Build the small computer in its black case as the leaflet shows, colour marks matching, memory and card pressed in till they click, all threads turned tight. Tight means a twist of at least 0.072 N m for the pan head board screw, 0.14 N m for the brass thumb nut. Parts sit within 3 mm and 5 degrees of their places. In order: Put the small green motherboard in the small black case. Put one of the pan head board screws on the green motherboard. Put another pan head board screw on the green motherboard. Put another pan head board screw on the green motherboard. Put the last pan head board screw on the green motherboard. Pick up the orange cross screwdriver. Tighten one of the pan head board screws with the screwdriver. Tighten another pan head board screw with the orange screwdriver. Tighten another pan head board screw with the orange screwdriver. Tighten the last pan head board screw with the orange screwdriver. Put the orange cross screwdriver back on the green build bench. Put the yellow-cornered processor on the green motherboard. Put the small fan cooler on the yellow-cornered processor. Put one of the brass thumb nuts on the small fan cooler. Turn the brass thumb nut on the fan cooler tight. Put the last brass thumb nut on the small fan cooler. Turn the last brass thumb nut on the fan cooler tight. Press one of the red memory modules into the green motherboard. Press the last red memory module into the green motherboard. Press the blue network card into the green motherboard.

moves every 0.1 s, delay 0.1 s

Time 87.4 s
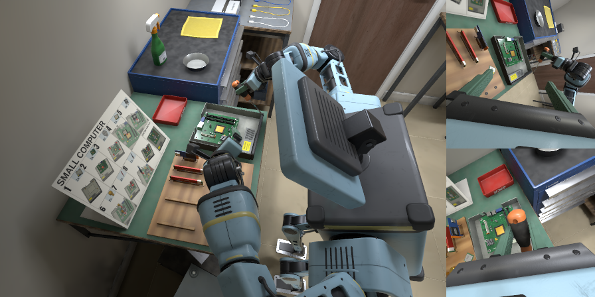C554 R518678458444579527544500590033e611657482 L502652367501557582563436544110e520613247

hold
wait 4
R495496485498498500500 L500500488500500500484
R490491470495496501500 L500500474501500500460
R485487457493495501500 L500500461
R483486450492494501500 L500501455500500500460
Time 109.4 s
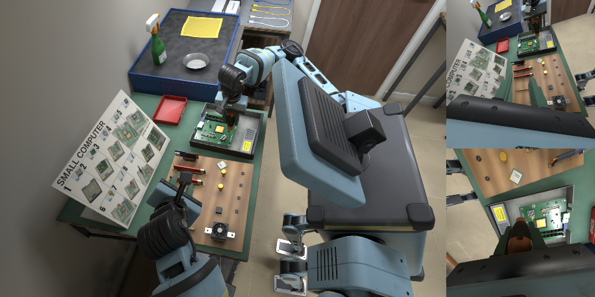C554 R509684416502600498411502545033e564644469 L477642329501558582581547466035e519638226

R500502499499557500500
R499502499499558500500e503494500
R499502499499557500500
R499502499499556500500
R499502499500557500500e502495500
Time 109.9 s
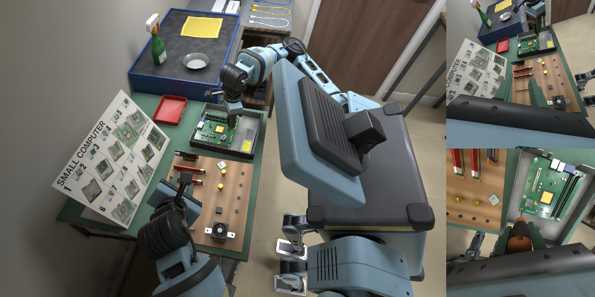C554 R509684416499600497496503600033e565642469 L477642329501558582581547466035e519638226

R498502499500558500500
R498502499500557501500e502492499
R498502500499557501500
R498502500499557501500
R498502500500557501500e500494498
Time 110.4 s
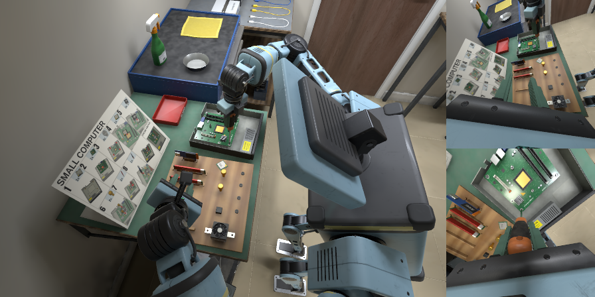C554 R509684415498600499586502551033e566638468 L477642329501558582581547466035e519638226

R498502501500557501500
R498502501500553501500
R498502501500534501500e500494498
hold
hold
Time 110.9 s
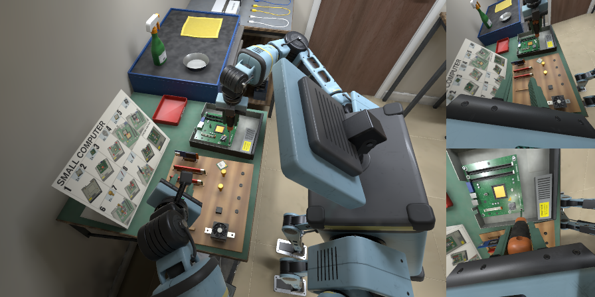C554 R508684415498600501598502481033e566635467 L477642329501558582581547466035e519638226

hold
R499498501
R499495501500496501500
R499495500501476501500
R500498499501455500500
R501499499501445500500
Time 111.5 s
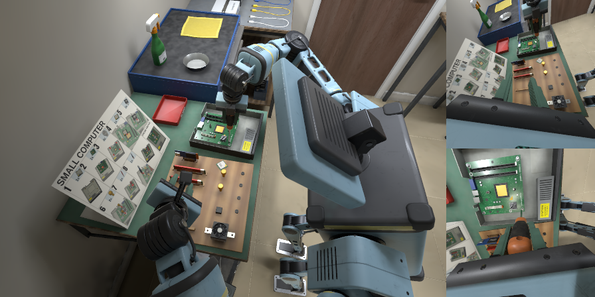C554 R508683415497600501600503505033e565636467 L476642329501558582581547466035e519638226

R501500500500444500500e501505502
R501500500500443500500
R501499500501443500500
R501500501501444500500
R501500501501443500500e499505501
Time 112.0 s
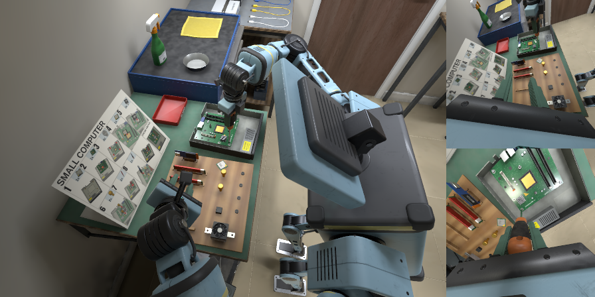C554 R509683415498600498544502590033e565640469 L476642329501558582581547466035e519638226

R501500501500443500500
R501500500500443500500
R501501501501443500500e497504499
R500500501501443500500
R500499500500443500500
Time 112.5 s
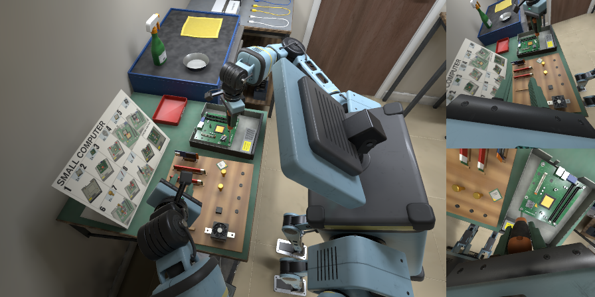C554 R509683416500600498442502582033e564643469 L476642329501558582582547466035e519638226

R500500501500443500500e496503498
R499500501501443500500
R499499501501443500500
R499500501501443500500
R499500501500444500500e497504499
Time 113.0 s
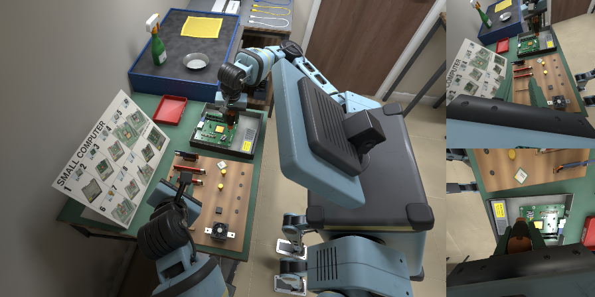C554 R509683416503600499401503488033e562646468 L476642329501558582581547466035e519638226

R500500500500443500500
R499499500501443500500e497500498
R499500499501443500500
R499501499501447500500
R500504500500467500500
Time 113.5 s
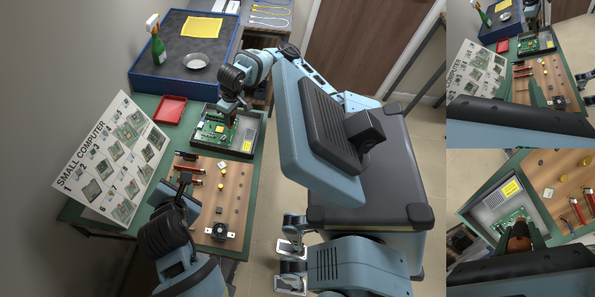C554 R508683416502600502462503408033e560647467 L476642329501558582581547466035e519638226

R500506501500492500500
R500505501500522500500
R500503501501545500500e501497500
R501502501500556500500
R501502501500558500500e503496501
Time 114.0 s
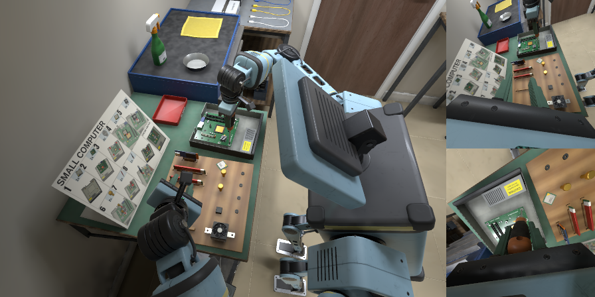C554 R508684416502600501441502420033e561647468 L477642329501558582581547466035e519638226

R501502501500558500500
R501502500500558499500e502495500
R501503500500558499500
R501503500500558500500
R501503500500558500500e504494501
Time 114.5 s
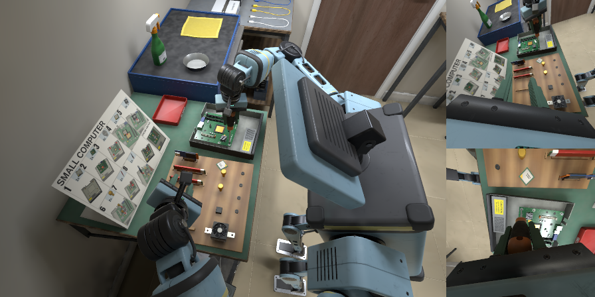C554 R509685416502600499401502513033e563645469 L476642329501558582582547466035e519638226

R500503499499559500500
R500503499499558500500
R500503499499557500500
R499503499499558500500e504494501
R499503499499558500500
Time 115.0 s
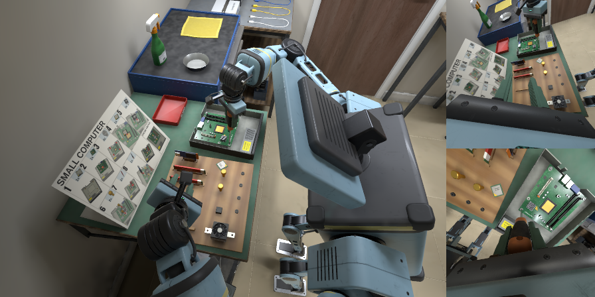C554 R509685416500600497464503593033e565642469 L477642329501558582581547466035e519638226

R498503499499558500500
R498503499499558500500
R498503499500558500500e501494499
R498503499500558501500
R498503500500558501500
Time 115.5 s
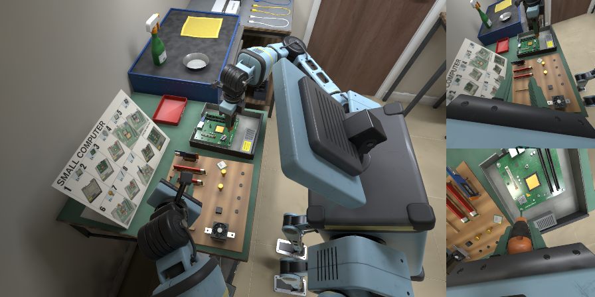C554 R509685415498600499565502576033e565640468 L477642329501558582581547466035e519638226

R498503501499558501500e502493499
R498503501499558501500
R498503501500554501500
R498503501500534501500
R498503501500514501500
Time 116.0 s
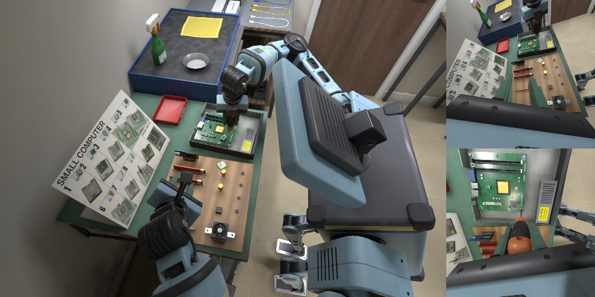C554 R508685415498600501599502486033e565637467 L477642329501558582581547466035e519638226

hold
hold
R499503501500513501500
R499503501500523501500e501496499
R499503501500518501500
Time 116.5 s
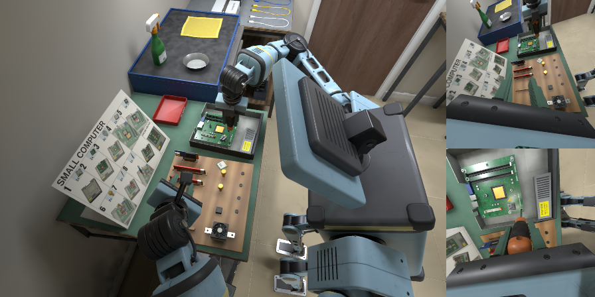C554 R508685415499600501595502469033e565636467 L477642329501558582581547466035e519638226

hold
hold
R498503501501499501500
R498503501501498501500
hold
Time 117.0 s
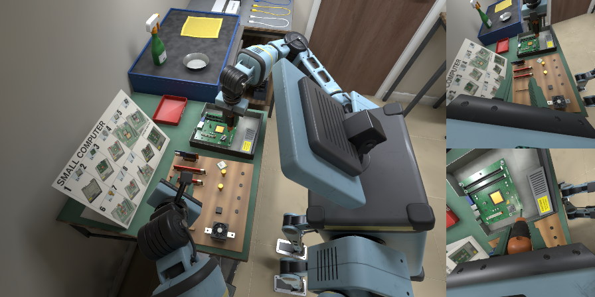C554 R508685415499600502592502461033e565636467 L477642329501558582581547466035e519638226

hold
R499499501
R499496501501496501500
R499495501501476501500
R500497500501455501500
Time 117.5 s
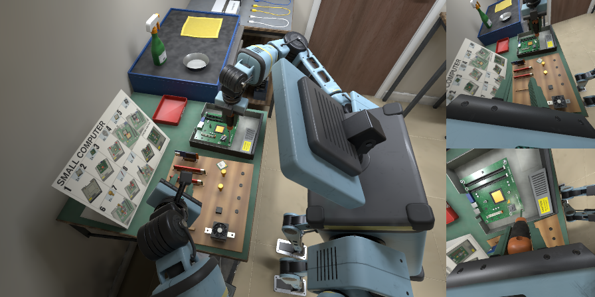C554 R508683416498600502597502476033e565636467 L476642329501558582582547466035e519638226

R501499499500445500500e501504502
R501500499500444500500
R501500499500443500500
R501500500501443500500
R501500500501443500500e500506502
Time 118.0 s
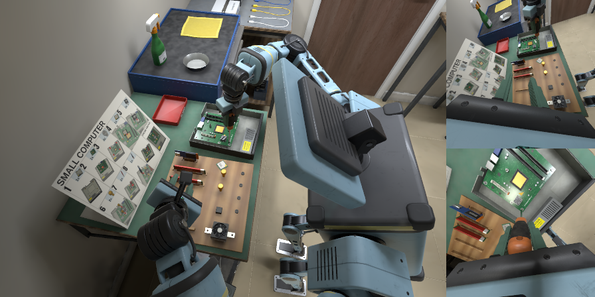C554 R509683415497600499569503572033e565640468 L476642329501558582581547466035e519638226

R501500500501443500500
R501500501500444500500
R501500501500443500500e500504501
R501500501501443500500
R501499500501443500500
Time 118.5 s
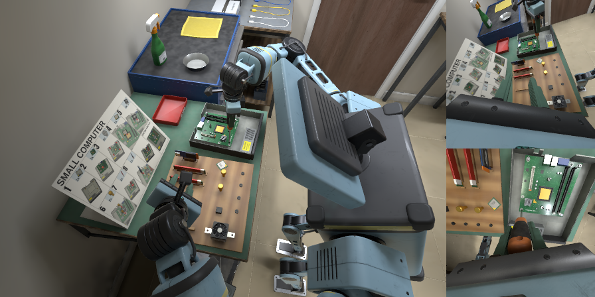C554 R509683416500600497470502595033e565642469 L476642329501558582582547466035e519638226

R500500500500443500500
R500500501500443500500e496503498
R500500502501443500500
R500500501501443500500
R499500501500443500500e497503499
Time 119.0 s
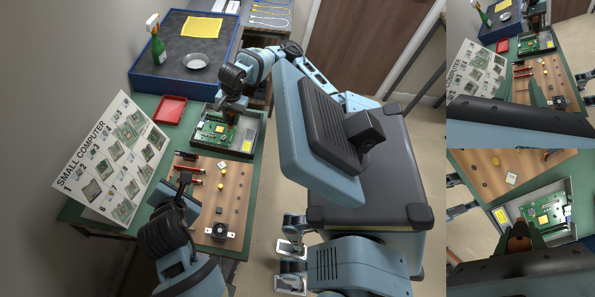C554 R509683416503600499402503518033e563645468 L476642329501558582581547466035e519638226

R498500501500443500500
R499500501501443500500
R500500500501443500500
R499499500501444500500e498502499
R499500500500447500500
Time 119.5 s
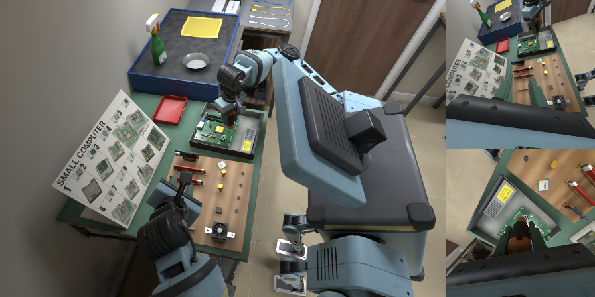C554 R509683416502600502436503423033e561647468 L476642329501558582581547466035e519638226

R499504499500466500500
R500506500500492500500
R501506500500522500500
R501506500499545500500e503497501
R501506500499556499500
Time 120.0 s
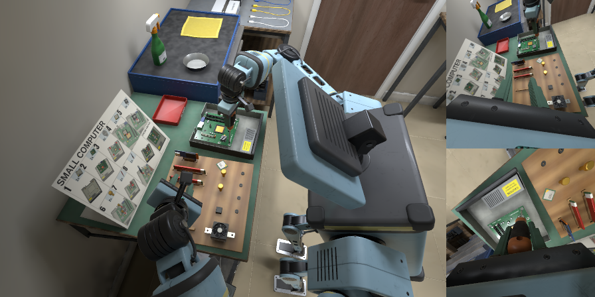C554 R509684416501600502434502425033e561647468 L477642329501558582581547466035e519638226

R501506500499559499500
R501506500499558499500
R501506500498558499500e504498502
R501506499498558499500e505495502
R501506499498558499500
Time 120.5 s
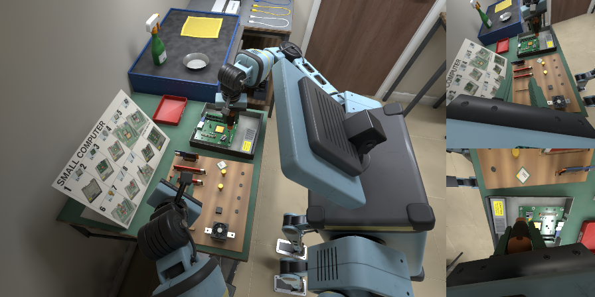C554 R509684416502600499403502523033e563645468 L477642329501558582581547466035e519638226

R501506498498558499500
R501506498498558499500
R501506498498558500500e505496502
R500506498498558500500
R500506498498558499500
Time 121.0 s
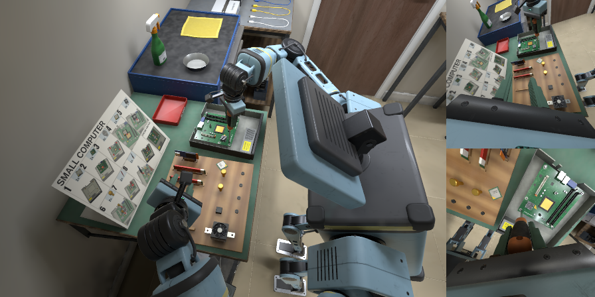C554 R509684416499600499473501596033e565643469 L477642329501558582581547466035e519638226

R499506498497559499500
R499506498497558500500e503497501
R499506498497558500500e502496500
R499506498497558500500e502496500
R498507498497558500500e501495499
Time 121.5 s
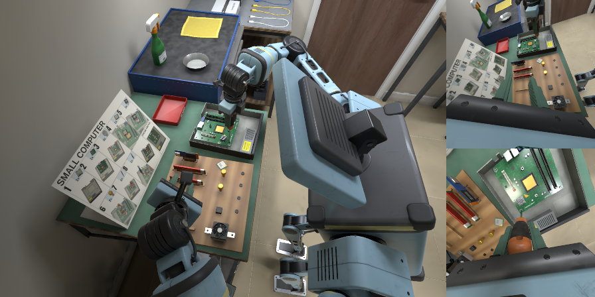C554 R509684416497600501571502570033e565640468 L477642329501558582581547466035e519638226

R498507499497559500500
R498507499497558501500
R499507499498558501500
R498507500498554501500
R498507500498534501500e502497500
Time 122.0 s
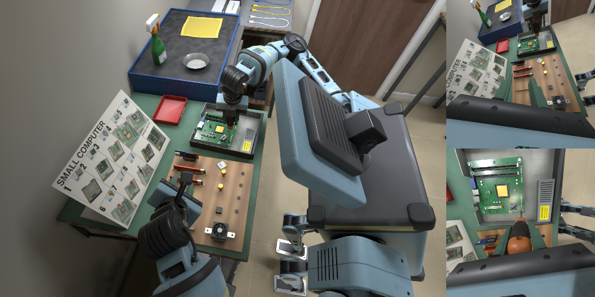C554 R508684416498600504596503473033e564637467 L477642329501558582581547466035e519638226

R499507500498513501500
hold
hold
R498500499
R498494499498499500500
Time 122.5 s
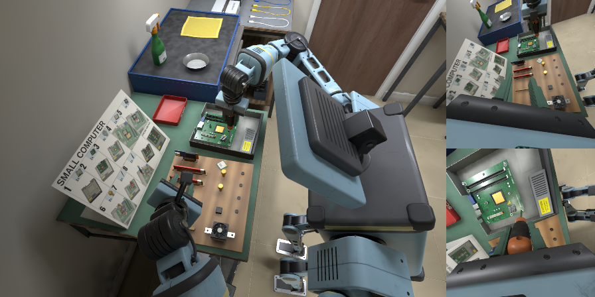C554 R508684416498600503593503463033e565636467 L477642329501558582581547466035e519638226

R499492500499487500500
R501493501501473500500
R501497500501464499500
R500499500502459499500
R499500500502456499500
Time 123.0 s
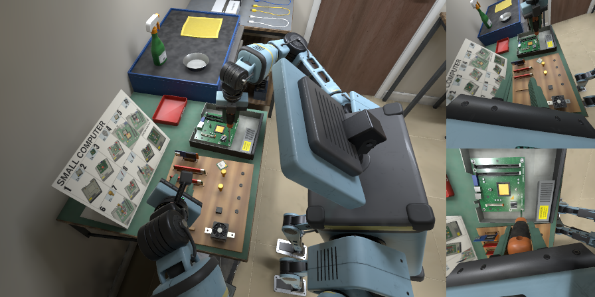C554 R508681416498600502599502512033e564637467 L476642329501558582581547466035e519638226

R500500500501456499500e499502500
R501500500501456498500
R500500500501456499500
R500501500501455499500
R500500500501455499500e499502500
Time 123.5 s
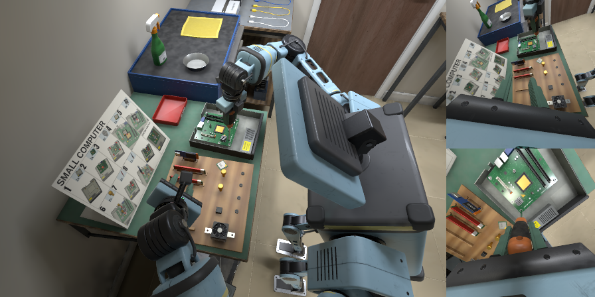C554 R508681416499600502557499582033e563640467 L476642329501558582581547466035e519638226

R500500500501456499500
R500500500501456499500
R500500500501456499500
R500500500501456499500
R500500500501455499500e498502499
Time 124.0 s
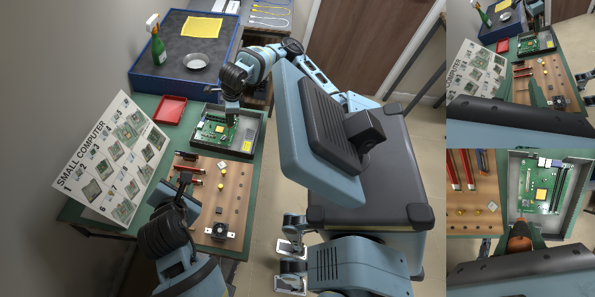C554 R508681416499600502478498597033e563642467 L476642329501558582581547466035e519638226

R500500500501456499500
R500500500501456499500
R501500501501456498500
R500500500501456498500e498501499
R500500500501456499500
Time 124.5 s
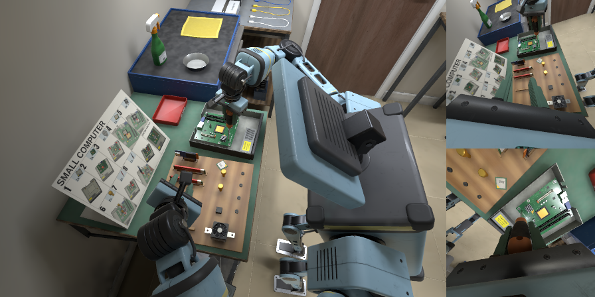C554 R508682416500600503413499549033e562643467 L476642329501558582581547466035e519638226

R500500500500456499500
R500500501500456499500
R500500501501456499500
R500500500501456499500e500500500
R500500499501456498500
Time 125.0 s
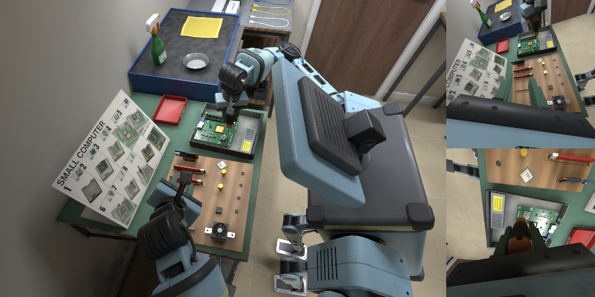C554 R508682416500600503405500469033e561645467 L476642329501558582581547466035e519638226

R500499500501456498500
R500500500500456499500
R500500500500456499500e501501501
R500500501501456499500e502494500
R500500500501456499500
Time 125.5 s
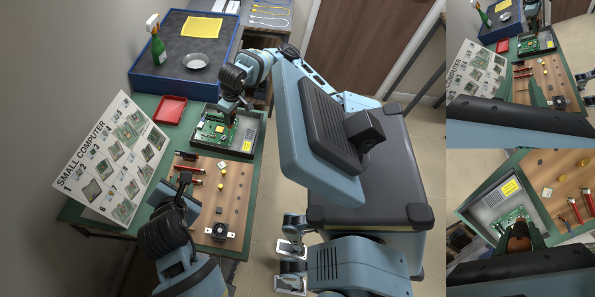C554 R508681416500600503460502409033e561646467 L476642329501558582581547466035e519638226

R501500500500457498500e500500500
R500500500500459498500
R500500500501468499500
R500500500501478500500
R500499500500488500500
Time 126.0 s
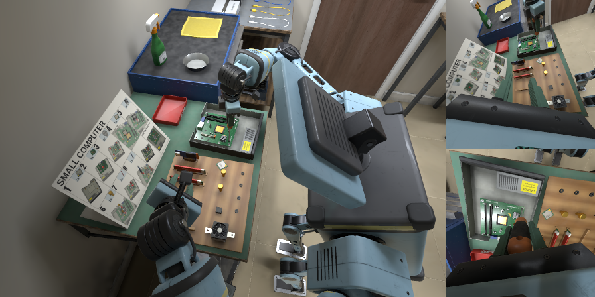C554 R508682416500600503524503403033e561647467 L476642329501558582581547466035e519638226

hold
hold
R500500500
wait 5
R501502499
R502505499
R501506500
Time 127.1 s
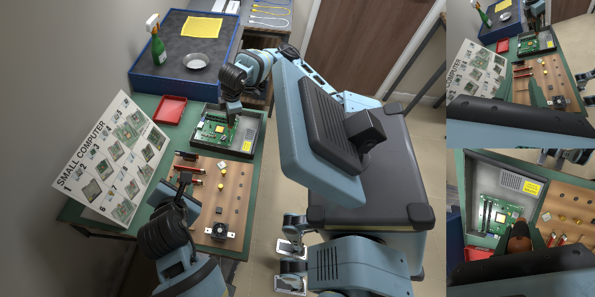C554 R509682416500600503527503404033e561647467 L476642329501558582581547466035e519638226

R500506500
R500505500
R500505500
R500505501
R500506501
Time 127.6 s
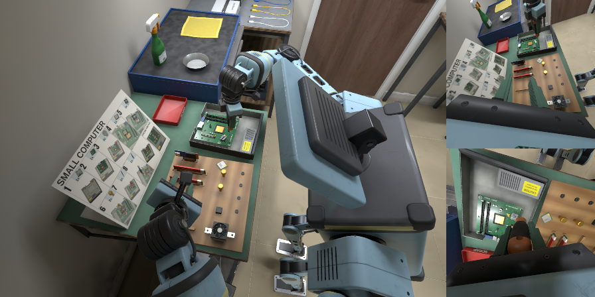C554 R509684416500600502527502404033e561648468 L477642329501558582581547466035e519638226

R500507501
hold
hold
R500506501500524499500e501497499
R500505501500548499500e500495499
R500505501500557499500e501496500
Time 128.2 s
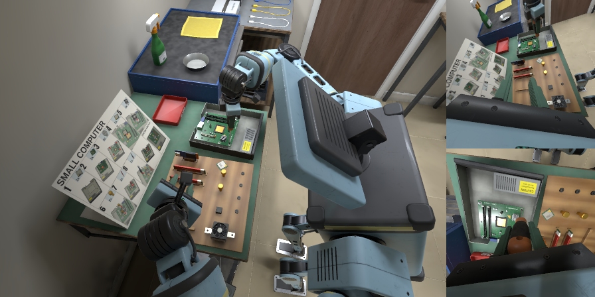C554 R509684416501600502493502400033e561647468 L477642329501558582582547466035e519638226

R500505500500557499500e501496500
R501505500500558499500e501497500
R501505500500558499500e502498501
R501505500499558499500e503497501
R500505500499558499500
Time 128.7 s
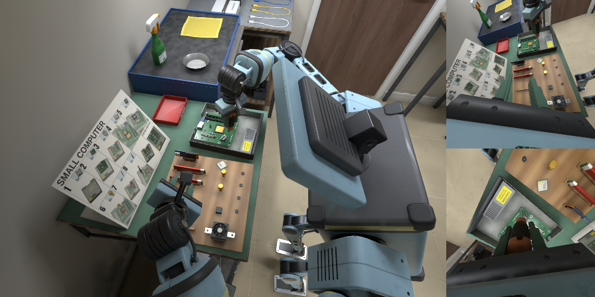C554 R509684416502600500409502459033e562644468 L476642329501558582581547466035e519638226

R500505500499558499500
R500505500499559499500
R500505500499559500500e504495501
R500505500499558500500
R500505500499557500500
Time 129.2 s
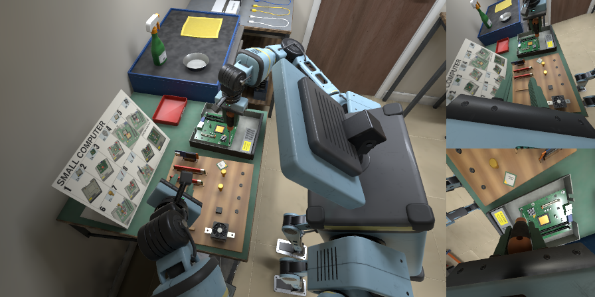C554 R509684416501600498421502561033e564642469 L477642329501558582581547466035e519638226

R500505500499558500500
R500505500499558500500e504495501
R499505500499558500500e503494500
R499505500499558500500e503494500
R499505500499558500500
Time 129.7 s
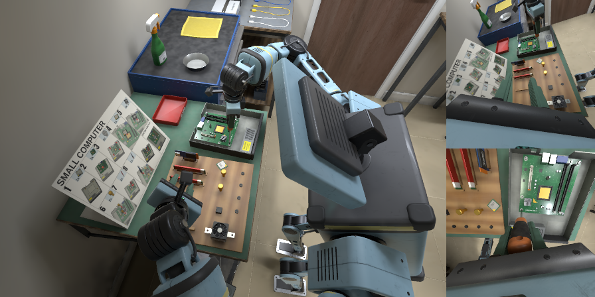C554 R509685416498600497516503599033e566639469 L477642329501558582581547466035e519638226

R499505500500558500500
R499505500500558500500
R499505500499558500500e501493498
R499505501499558500500
R499505501500558500500
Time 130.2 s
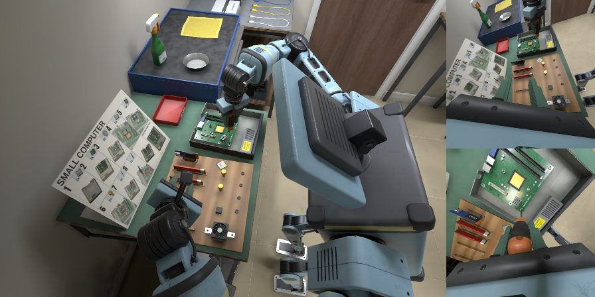C554 R509685416497600500595503532033e567636468 L477642329501558582581547466035e519638226

R499505501500554500500
R499505501500534500500
R499505501500513500500
hold
hold
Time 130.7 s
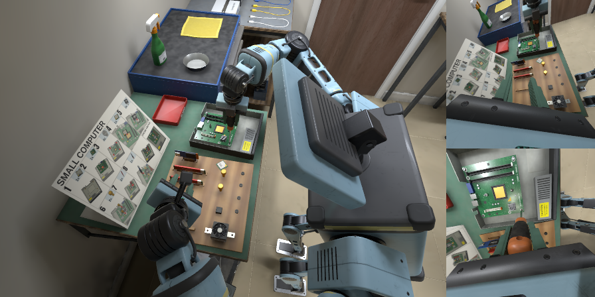C554 R509685416498600501598502481033e566635467 L477642329501558582581547466035e519638226

R500502501
R500498501501496500500
R500498500501478500500e501498500
R500498500501459500500
R500499499500450500500
R500500500500448500500
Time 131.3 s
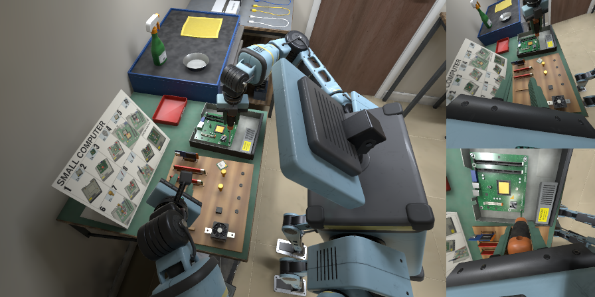C554 R509684416498600501597502523033e566636468 L476642329501558582581547466035e519638226

R500500500500448500500e501504502
R500500500501448500500
R500499500501448501500
R500500500500448500500
R500500500500448500500e499505501
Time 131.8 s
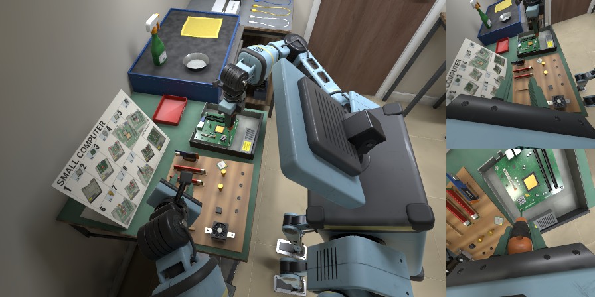C554 R509684416498600498536502593033e566640469 L476642329501558582581547466035e519638226

R500500500500447500500
R500500500501447500500
R500500500501448500500e498503500
R501500500500448500500
R501500500500448500500
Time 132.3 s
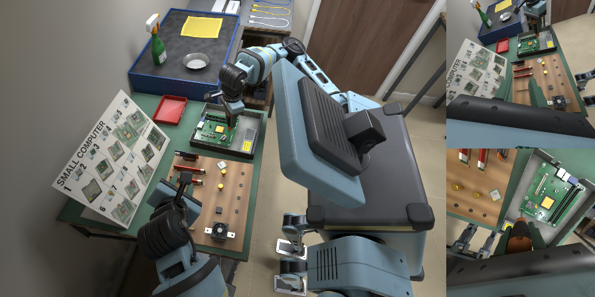C554 R509684416501600497442503581033e564642469 L476642329501558582581547466035e519638226

R500500500501448500500
R500500500501451500500e496502498
R500503500500470500500
R500506500500490500500
R500505500
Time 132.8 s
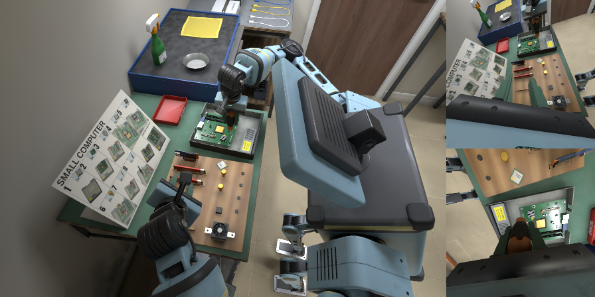C554 R509685416502600499402502519033e563644468 L476642329501558582581547466035e519638226

hold
hold
R500504501499518499500
R500504500499535500500
R500504500499542500500
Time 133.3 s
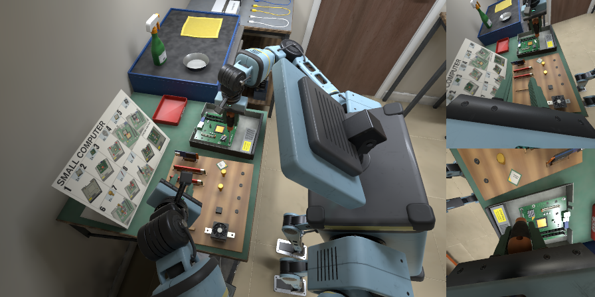C554 R509685416502600498410502543033e563644468 L476642329501558582581547466035e519638226

R500504500499542500500e504495501
R500504500499539500500
R500504500500535500500
R499504500500533499500
R499504500499533499500
